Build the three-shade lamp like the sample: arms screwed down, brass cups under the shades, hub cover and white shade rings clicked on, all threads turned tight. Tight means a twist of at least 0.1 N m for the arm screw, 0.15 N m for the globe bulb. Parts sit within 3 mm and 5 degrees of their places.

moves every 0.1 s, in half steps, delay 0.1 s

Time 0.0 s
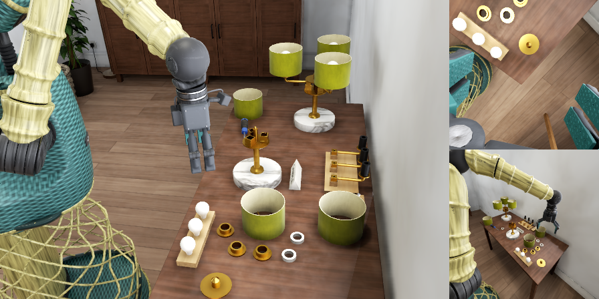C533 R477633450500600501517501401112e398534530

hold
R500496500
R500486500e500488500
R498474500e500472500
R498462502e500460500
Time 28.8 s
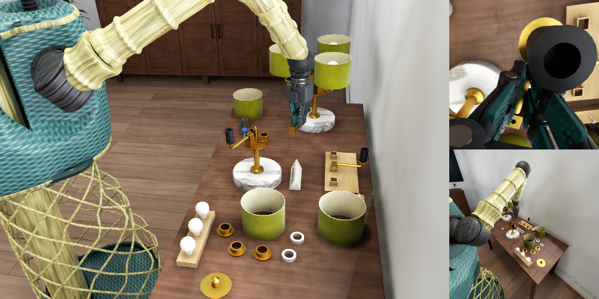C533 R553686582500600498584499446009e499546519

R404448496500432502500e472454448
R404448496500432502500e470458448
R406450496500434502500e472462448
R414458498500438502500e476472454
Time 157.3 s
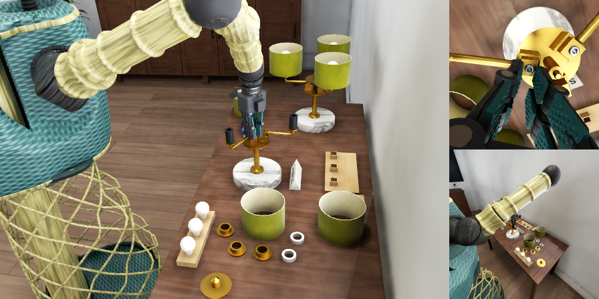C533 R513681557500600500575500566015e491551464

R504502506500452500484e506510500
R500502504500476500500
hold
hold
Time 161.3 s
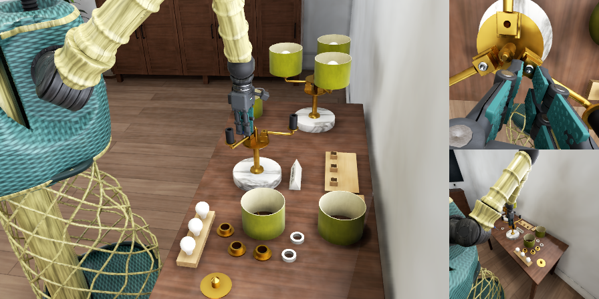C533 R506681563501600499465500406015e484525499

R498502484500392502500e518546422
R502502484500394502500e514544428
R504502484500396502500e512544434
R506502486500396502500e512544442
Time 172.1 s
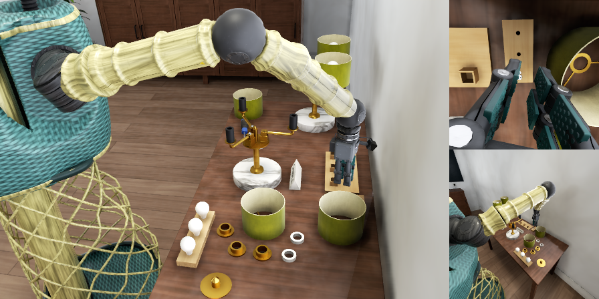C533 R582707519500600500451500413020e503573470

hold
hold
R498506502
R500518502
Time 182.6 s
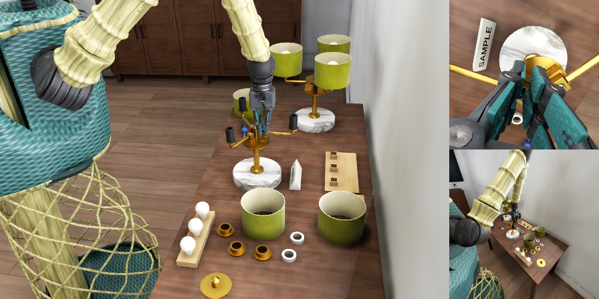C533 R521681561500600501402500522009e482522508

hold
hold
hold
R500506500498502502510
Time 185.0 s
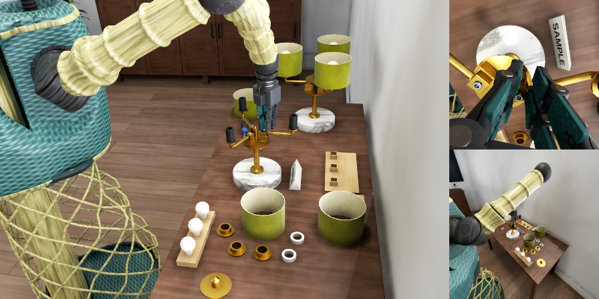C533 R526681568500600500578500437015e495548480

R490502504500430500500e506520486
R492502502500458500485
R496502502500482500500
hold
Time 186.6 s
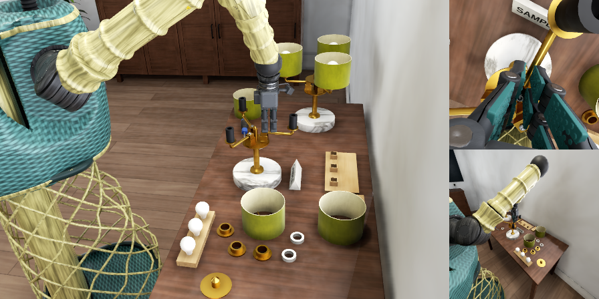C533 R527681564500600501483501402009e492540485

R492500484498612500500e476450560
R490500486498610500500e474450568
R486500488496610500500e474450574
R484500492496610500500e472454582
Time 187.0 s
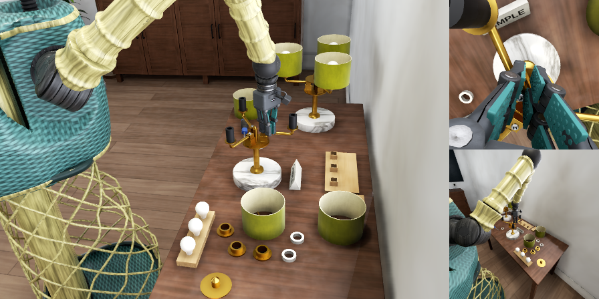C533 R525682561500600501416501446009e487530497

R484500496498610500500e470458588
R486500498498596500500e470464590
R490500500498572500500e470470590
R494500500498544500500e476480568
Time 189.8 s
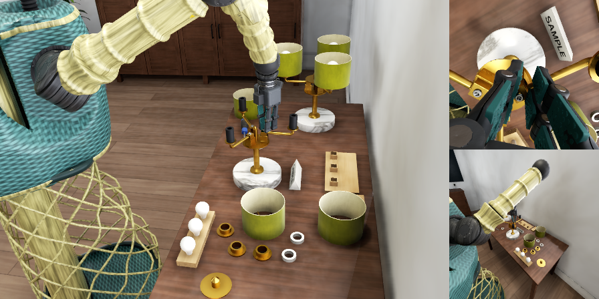C533 R526681567500600499564499423015e494545483

R486502508500406502500e508526478
R490502504500430500500e506520484
R494502502500456500484
hold
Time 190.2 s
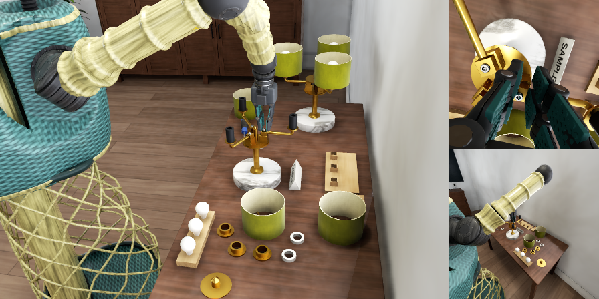C533 R524681569500600500597500474015e496550478

hold
hold
R502502500500510500500
R506502498500530500500
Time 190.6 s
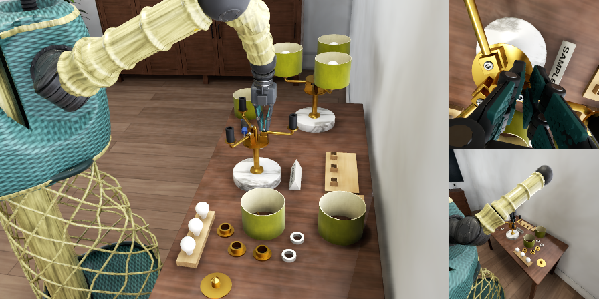C533 R524681569500600500597500478009e496551477

R510502498500558498500e496484514
R512502494500586498500e492476520
R514502490500604500500e490470524
R512502486498612498500e488464530
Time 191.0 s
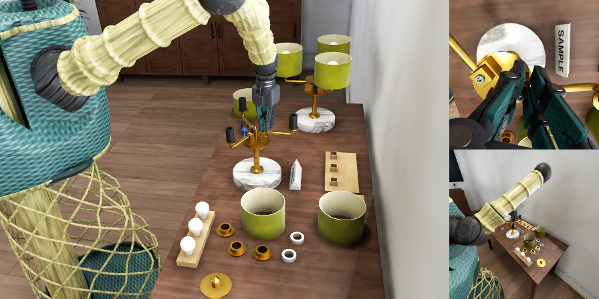C533 R525681568500600500576501435009e496548480

R510500484498614498500e486460534
R506500484498612498500e482456540
R502500482498612498500e480452548
R500500482496612500500e478450552
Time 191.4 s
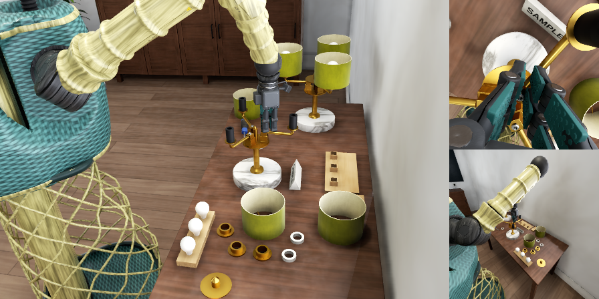C533 R527681565500600501504501400009e493541485

R496500484496612500500e478450560
R492500484498612500500e474448566
R490500486498612498500e472448576
R488500490496610500500e472452580
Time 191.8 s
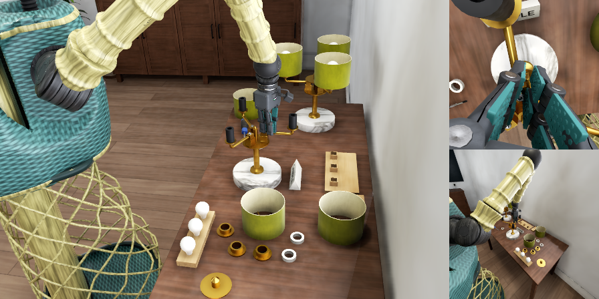C533 R526682562500600501428501430009e488531496

R486500492496610500500e470456586
R484500496498610500500e468460588
R486500498498596500500e472470580
R490500500498572500500e474476576
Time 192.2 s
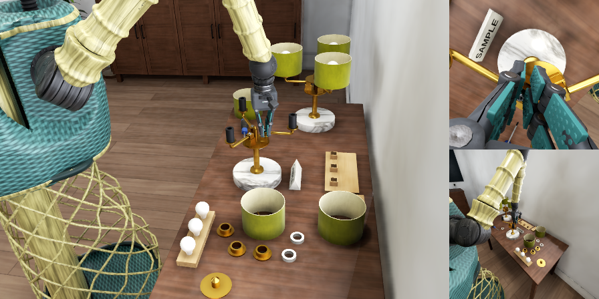C533 R522682561500600501400500504009e482522513

R494498500498542500500e480484560
R498498500498518500500
hold
hold
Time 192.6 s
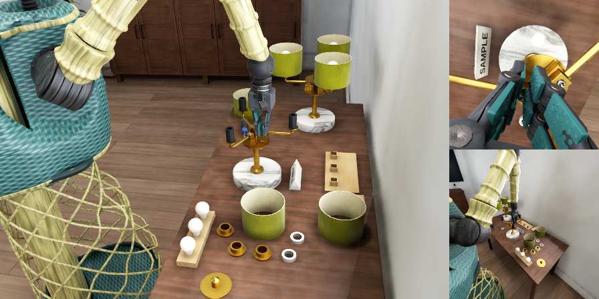C533 R521682561500600500405500531009e478518524

R502500500500498500510
R502500500500498500506
hold
R500500500
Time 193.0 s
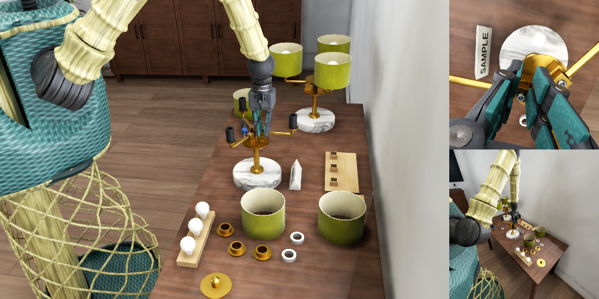C533 R521682561500600500405500530015e478518524

R500500500498496500500
R502500500498480500500
R504502500500458500500
R510502500500428500500e520518444
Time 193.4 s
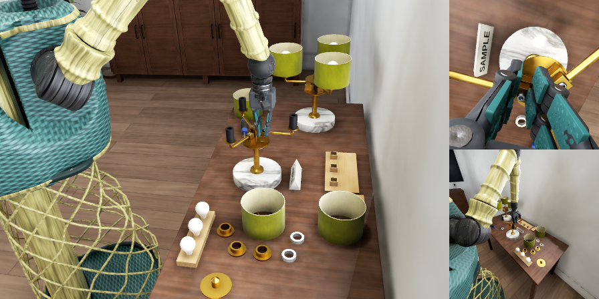C533 R522681561500600499402500520015e478518524

R514502500500404500500e528528422
R516502502500392500500
R516502506500388500500
R514502512500388500500e532546424
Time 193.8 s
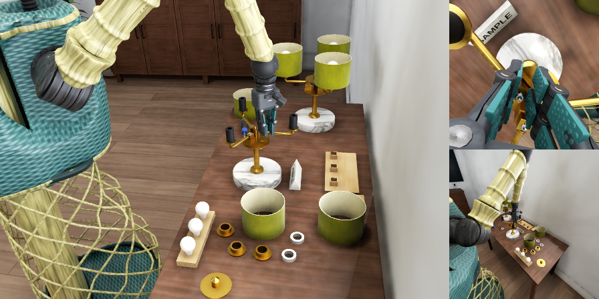C533 R525681561500600500412500452016e483523509

R512502514500390500500e532550426
R510502514500392500500e528550436
R506502516500392500500e524548446
R502502518500390500500e522546454
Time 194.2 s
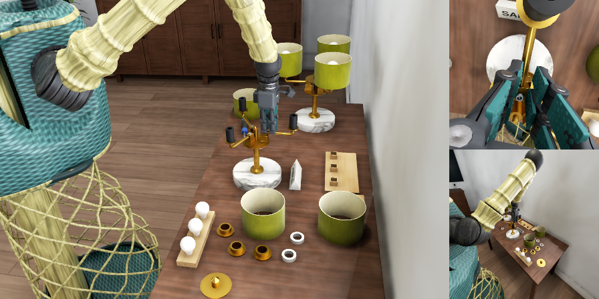C533 R527681564500600500476500403016e489533494

R496502518500390500500e520542462
R492502516500390500500e518540466
R490502514500390500500e514538468
R486502512500390500500e512536470
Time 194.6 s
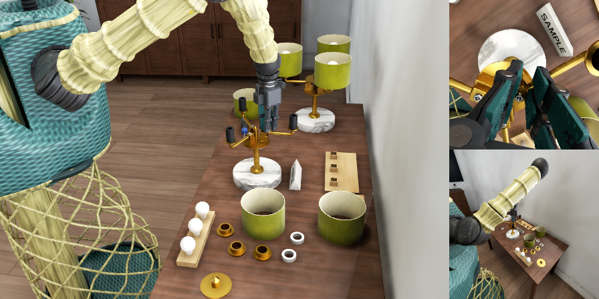C533 R527681567500600499555499416016e494543485

R484502510502394500500e510532472
R488502506502416500500e508524480
R492502504500444500484e506516488
R494502502500470500500
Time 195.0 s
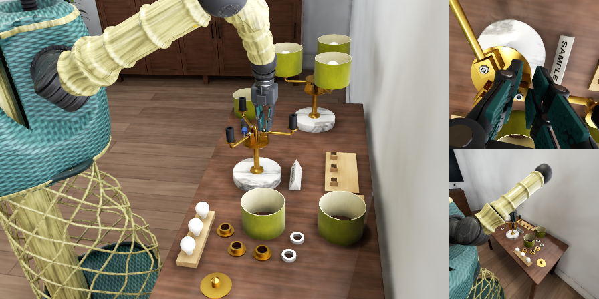C533 R524681569500600500596500470015e496549479

hold
hold
R502502500500504500500
R504502500500522500500
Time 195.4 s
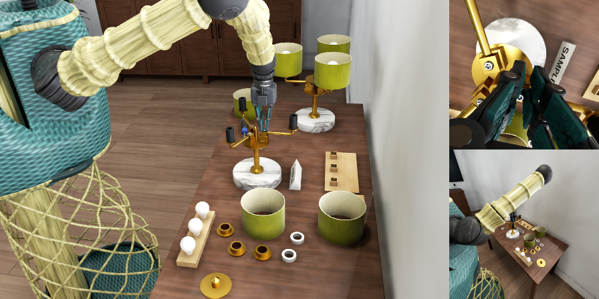C533 R524681569500600500598500479009e496550478

R508502498500544500500
R512502496500572500500e494480518
R514502492500596498500e490472522
R514502488498608498500e490470528
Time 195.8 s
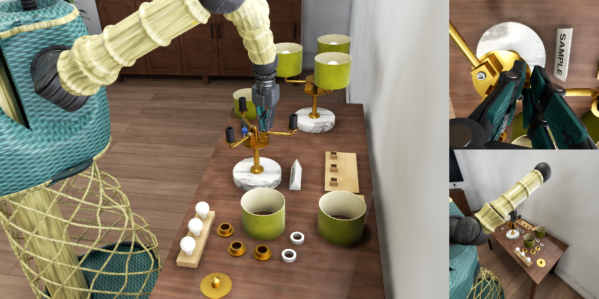C533 R525681568500600500582500442009e496548480

R512502486498612500500e488464532
R508502484498612498500e484456540
R504500482498612498500e480452544
R500500482498612498500e478452550
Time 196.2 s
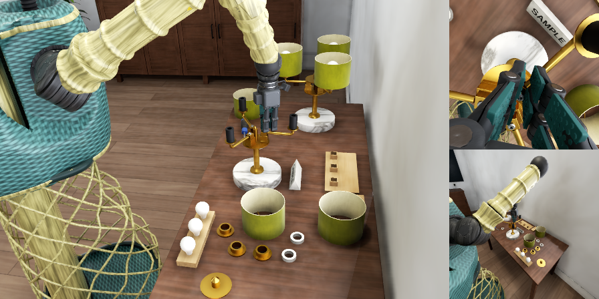C533 R527681565500600501514501401009e493541486

R498500484498612500500e476450558
R494500484498612500500e476452564
R490500486496612500500e474450572
R488500488496610500500e472452580
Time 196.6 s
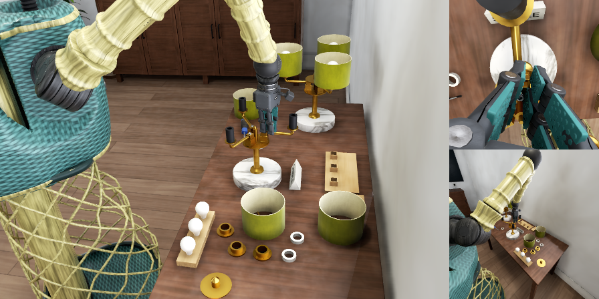C533 R526682562500600501436501423009e488531496

R486500492498610500500e470456584
R484500496498610500500e468462588
R484500498496606500500e470468586
R488500500498584500500
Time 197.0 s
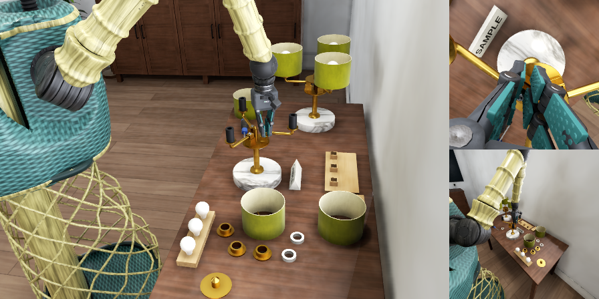C533 R523682561500600501400500495009e482522513

R492500502498556500500
R498500502498528500500e488490538
R500500500
hold
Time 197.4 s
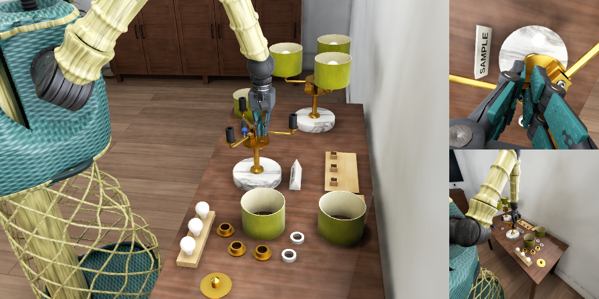C533 R521682561500600500405500530009e478518524

R502500500500500500500
R502500500500500500510
R502500500500500500506
hold
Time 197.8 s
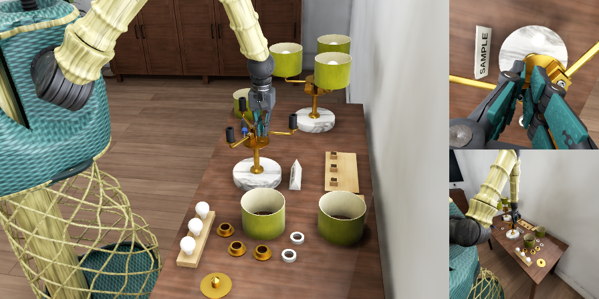C533 R521682561500600500405500530015e478518524

hold
R500500500500496498500
R504500500500480498500
R506500500500458500500
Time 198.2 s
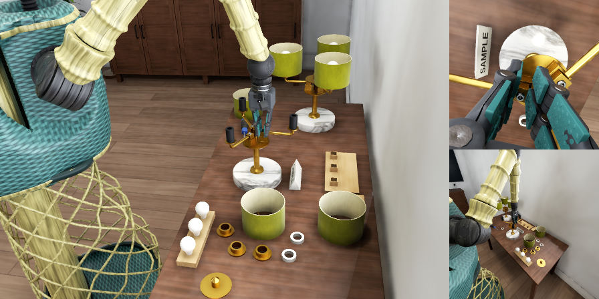C533 R521682561500600500404500528016e478518524

R512500500500428500500
R516500500500404500500e528526428
R516502504500392500500e532536416
R514502506500390500500e532542418
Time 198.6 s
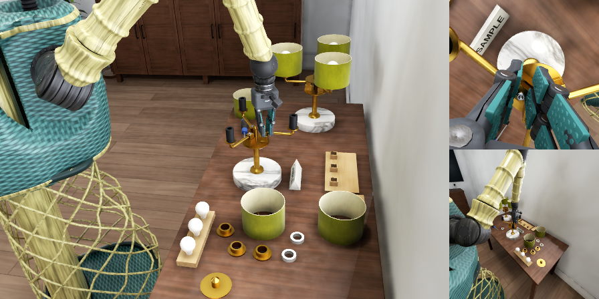C533 R524681561500600500404500471016e482521514

R514502510500390500500e530544426
R512502514500390500500e528546434
R508502516500390500500e526548440
R504502516500390500500e524546448
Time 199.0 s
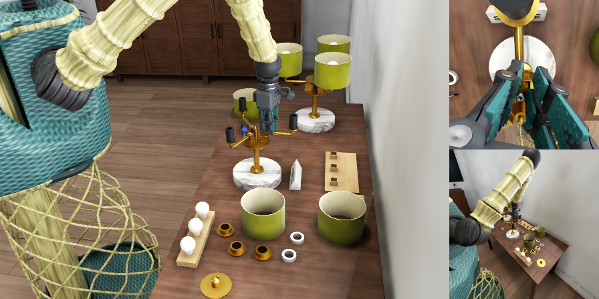C533 R527681563500600500457500410016e488531497

R502502518500390500500e522546454
R498502518500390500500e520544460
R492502516500392500500e518540464
R488502514502390500500e514536468
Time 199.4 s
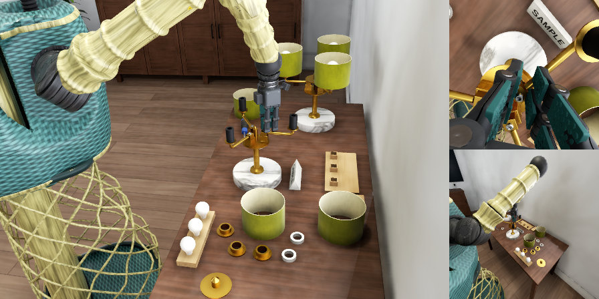C533 R527681566500600499537499407016e493541487

R486502512502390500500e512534472
R486502510500394500500e512536474
R488502506500416500500e508526480
R490502504500444500484e504516488
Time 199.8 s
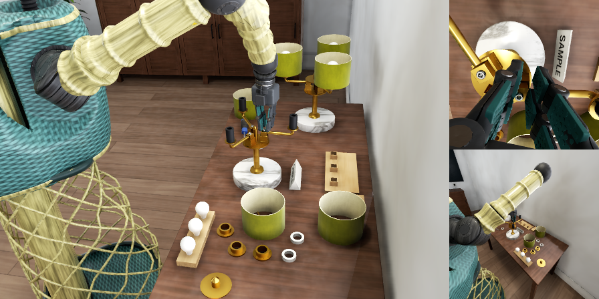C533 R525681569500600500592500461016e496548480

R494502502500472500500
hold
hold
R502502500500504500500
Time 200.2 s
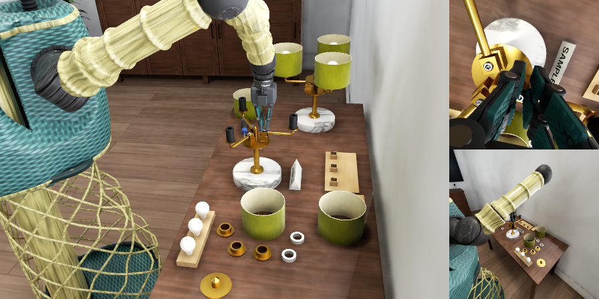C533 R524681569500600500598500478009e496551478

R504502498500520500500
R508502498500542500500
R512502496500572500500e496482518
R514502492500598498500e492472522
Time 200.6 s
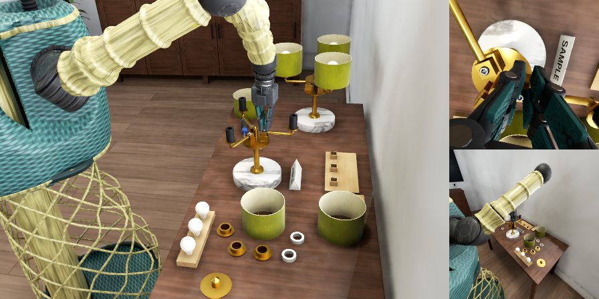C533 R524681569499600500591500458009e496549479

R514502488498610498500e488466528
R510500486498612498500e486460534
R508500484498612498500e484456540
R504500482498612498500e480452546
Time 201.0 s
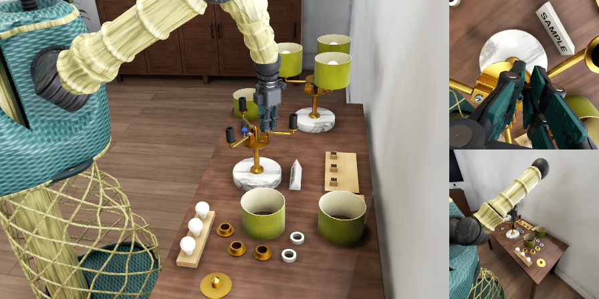C533 R527681566500600501533501406009e494543484

R500500482496612498500e478452552
R496500484496610500500
R494500486498610500500
R490500488498610500500e474450572
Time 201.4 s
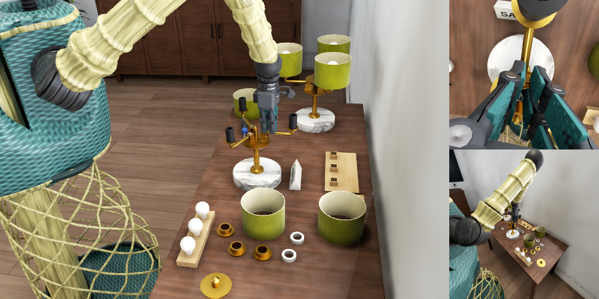C533 R527682563500600501453500412009e489534493

R488500490498610500500e472456574
R486500492498610500500e470458580
R484500496498610500500e470462586
R484500500498606500500e472468584
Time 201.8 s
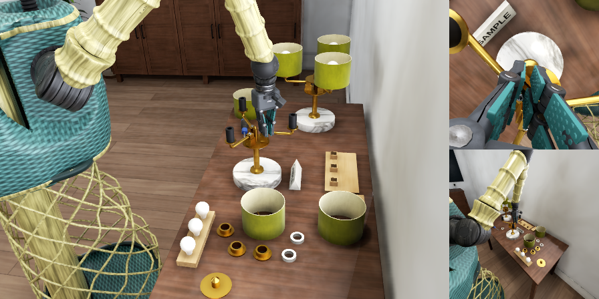C533 R524682561500600501403500475009e483524508

R488500502498584500500e476478568
R492498502498556500500e480486556
R498498502498528500500e488492536
R500500502500510500500
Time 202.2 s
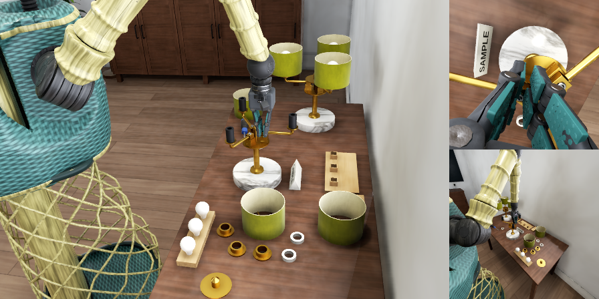C533 R521682561500600500404500529009e478518523

hold
hold
R502500502500498500510
R502500502500498500506
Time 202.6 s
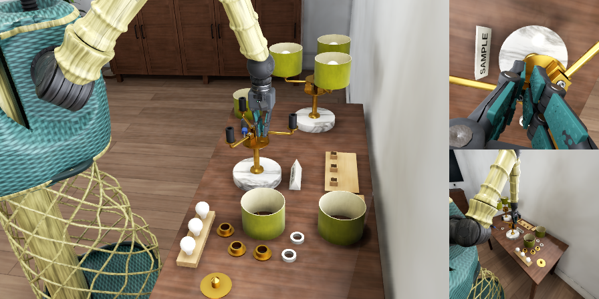C533 R521682561500600500405500531009e478518525

hold
hold
hold
hold
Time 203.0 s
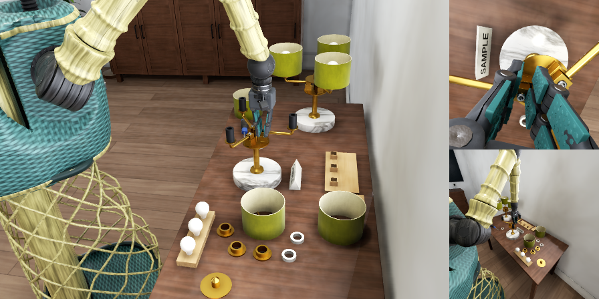C533 R521682561500600500405500530015e478518524

R500500502500490500500
R504500500500470500500
R508500498500442500500
R512502498500414500500e526522436
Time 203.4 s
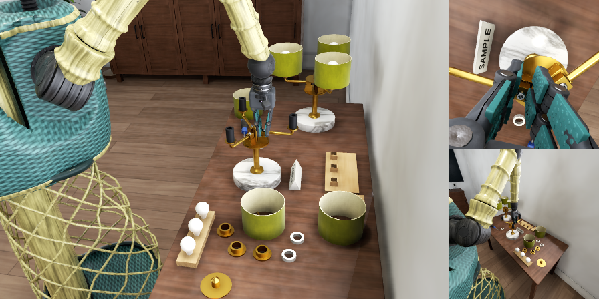C533 R522681561500600500401500515016e478518523

R516502502500396500500e532532420
R516502504500390502500e532538418
R516502508500390500500e530544422
R514502512500390500500e530546428
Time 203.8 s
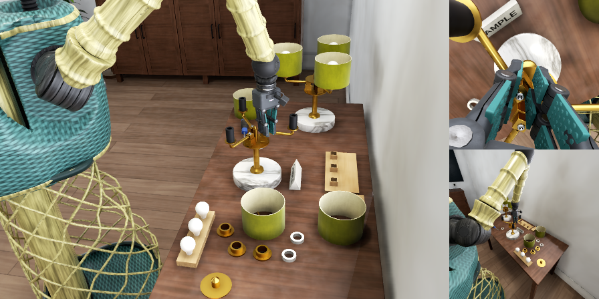C533 R525681561500600500418500442016e484524507

R510502514500390500500e528546438
R506502516500390500500e526546444
R502502518500392500500e522546450
R498502518500390500500e520544458
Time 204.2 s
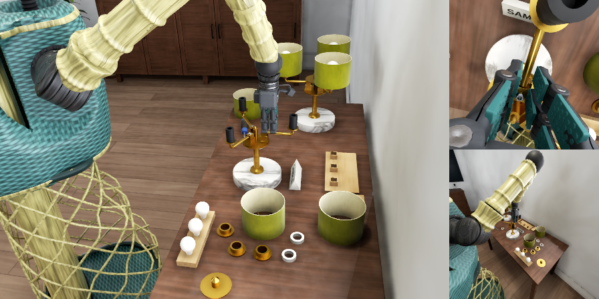C533 R527681564500600500487500401016e490535493

R494502518500390500500e518542462
R492502516502390500500e516540466
R488502514502390500500e514538468
R484502510500390500500e512534472
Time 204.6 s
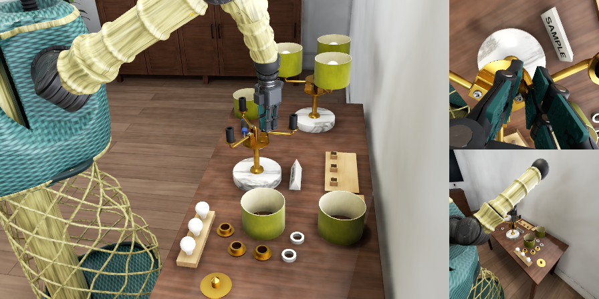C533 R527681568500600500563500423016e494544484

R486502508500404500500e510528478
R490502504500430500500e506520482
R492502502500458500484
hold
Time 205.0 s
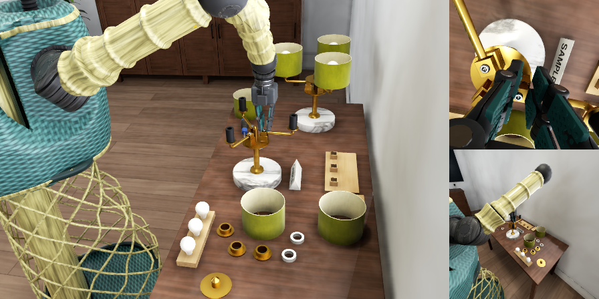C533 R524681569500600500597500475015e496550479

hold
R502502500500500500500
R502502500500510500500
R506502498500530500500
